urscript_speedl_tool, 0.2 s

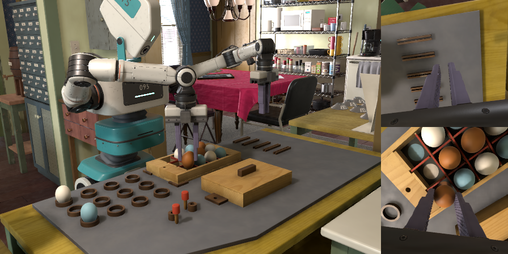R -22 414 1163, 0 100 0, 100 0 -5, 39. L 292 357 1538, 0 100 0, 74 0 67, 16. Base. Camera 494, -1 26 96, 100 3 0

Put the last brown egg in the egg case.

speedl(in_tool([-0.003, -0.003, 0.055, 0.00, 0.00, 0.00]), a=5) # right
rq_move(182) # right
speedl(in_tool([0.000, 0.000, 0.000, 0.00, 0.00, 0.00]), a=5) # left
rq_move(224) # left
set_base([0.000, 0.000, 0.00])
